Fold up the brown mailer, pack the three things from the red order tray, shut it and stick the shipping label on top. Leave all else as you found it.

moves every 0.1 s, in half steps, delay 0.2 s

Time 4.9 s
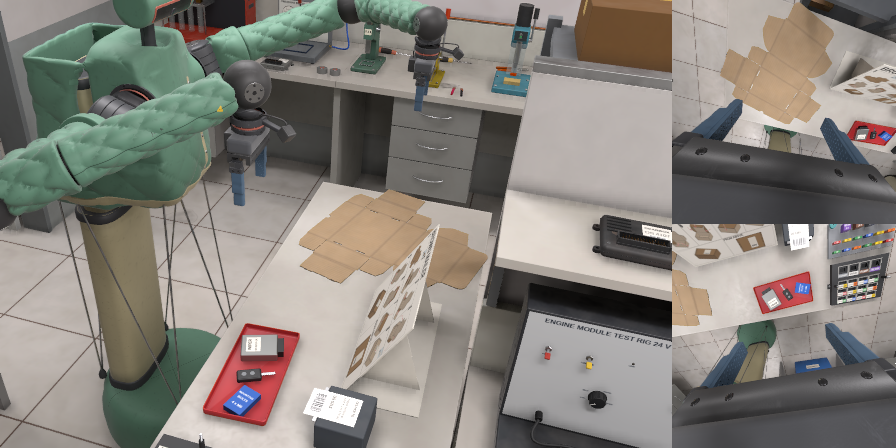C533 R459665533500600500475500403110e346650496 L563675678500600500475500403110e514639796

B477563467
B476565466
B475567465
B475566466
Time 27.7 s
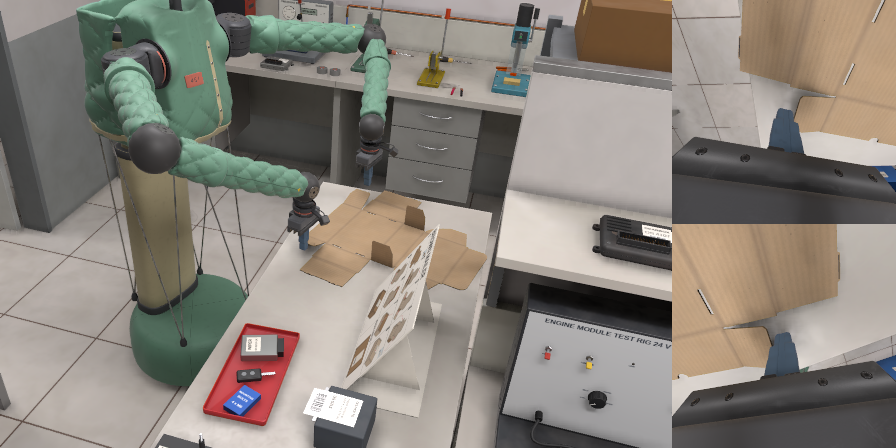C533 R484791659500600500449500414000e396673592 L537783748500600500449500414000e536690869

L498524500e505510482
hold
L496496500
hold
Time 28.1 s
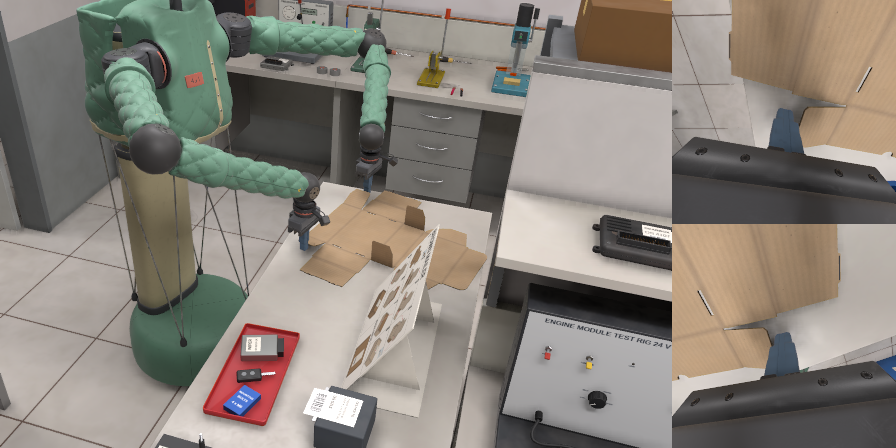C533 R484791659500600500449500414000e396673592 L537791748500600500449500414000e536693867

hold
hold
R496498498 L498496498
R496498498 L496496496
R496498498
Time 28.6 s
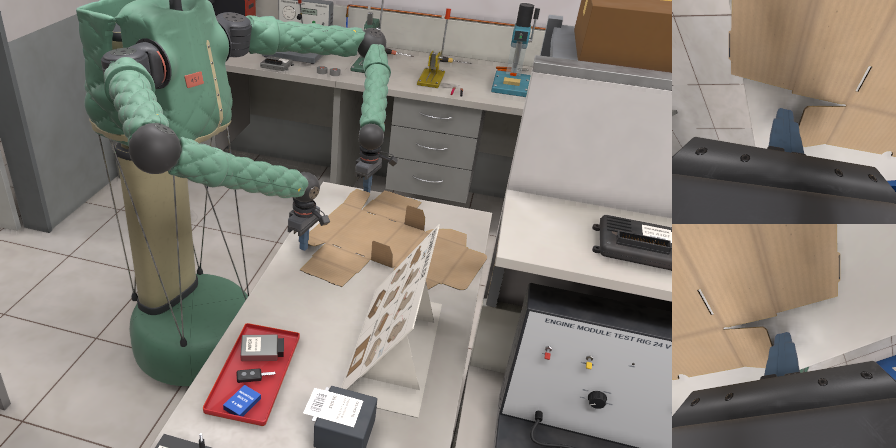C533 R484791659500600500449500414000e396673592 L537791748500600500449500414000e537693867

hold
hold
R498496502
R504492508 L492490492
R511484516 L487482482
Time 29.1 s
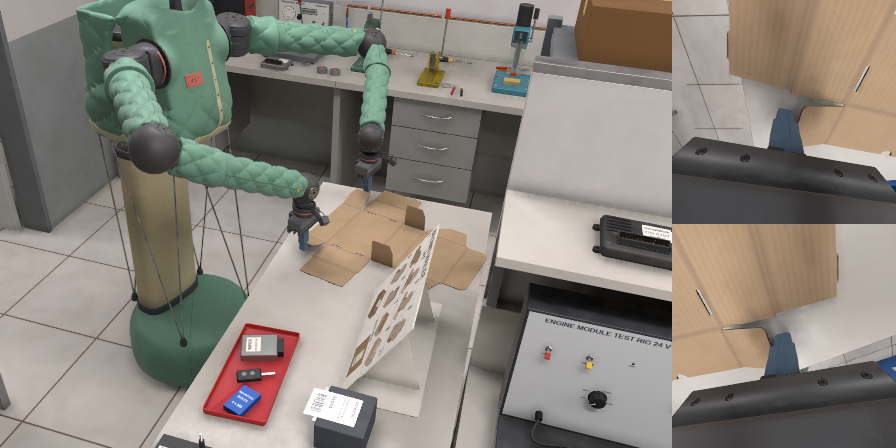C533 R484791659500600500449500414000e396673592 L537791747500600500449500414000e537693867

R515472521 L483468475
R513462524e526488511 L483462473
R517460533e532482513 L477462467
R521466539 L473468463
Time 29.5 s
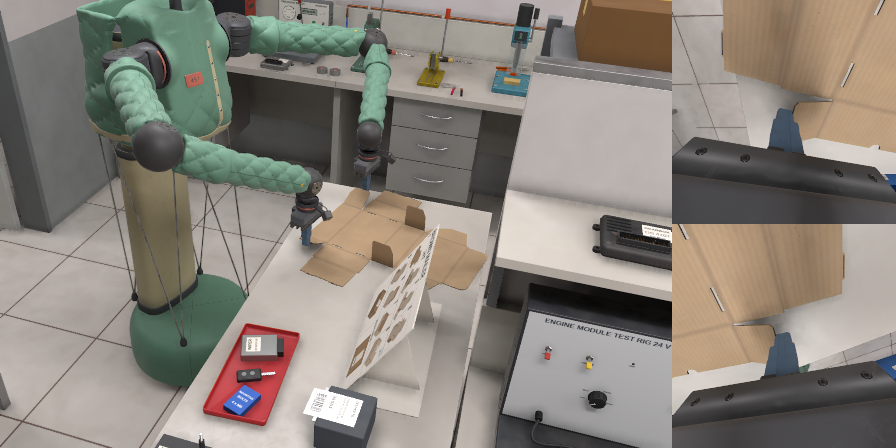C533 R486787662500600500449500414000e398672593 L535786744500600500449501414000e538692865

R525474543 L471476459
R525482541 L473482457
R527484545504500496500 L470484453496500502500
R526490549510500494500e534514515 L466490451490500506500e509506460
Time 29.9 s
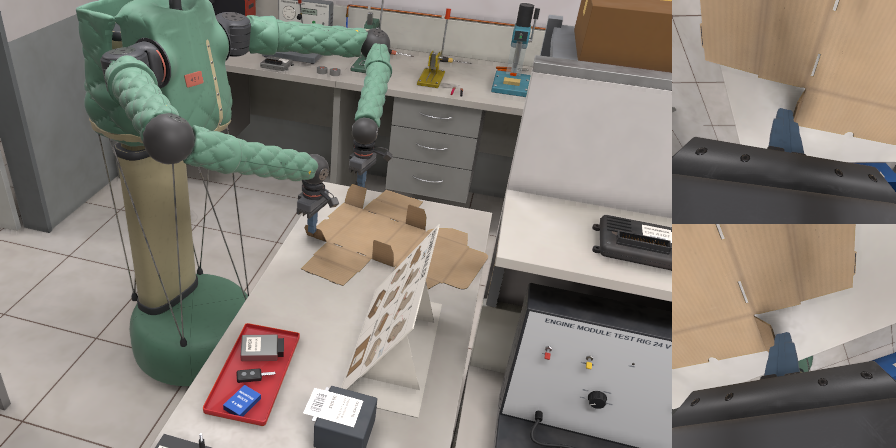C533 R491781670500600500449500414000e404668596 L530780736500600500449500414000e540691858

R526502553518500489500 L464500449482500509500
R528510555525500485500 L464510449476500513500
R528524551527500483500 L466524451473500517500
R527534545527500483500 L469534455473500517500
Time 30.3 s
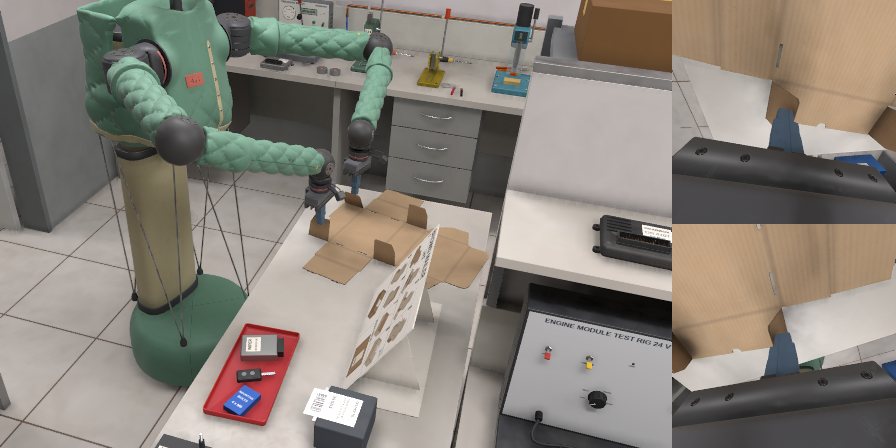C533 R497780681505599510450511414000e409670599 L524780725495599491449490414000e541692852

R521544537527500483500e488570496 L475544463473500517500
R515546527525500485500e488564498 L481546471475500515500
R507536516516500491500 L489534484484500509500
R502520506 L492518494
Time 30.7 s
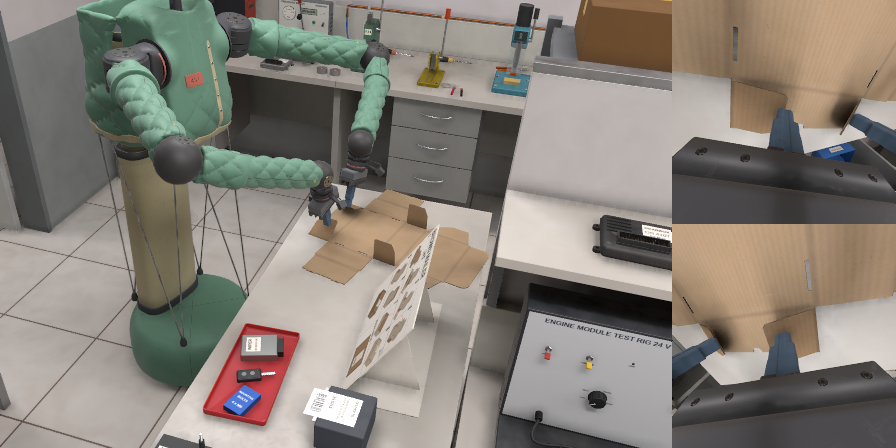C533 R503788690516595528452533418000e408683598 L519788717483595473452468418000e540701853

R498506502 L494506498
hold
hold
hold
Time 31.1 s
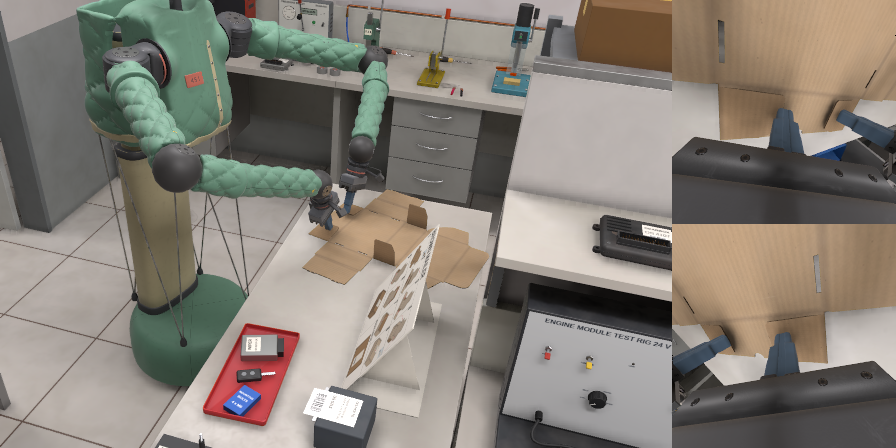C533 R504792691518593533453538420000e407688598 L518791715481593468453463420000e538706854

R502458500490502506500 L508464512510502494500
R512422492482502511500e542438515 L517430525516506489510e512450488
R533428465480500511500e543442519 L522432515512516486509
R544466433482500509500e533472517 L520464501506526488515
R531494411486500508500e512492506 L518484487500534490500
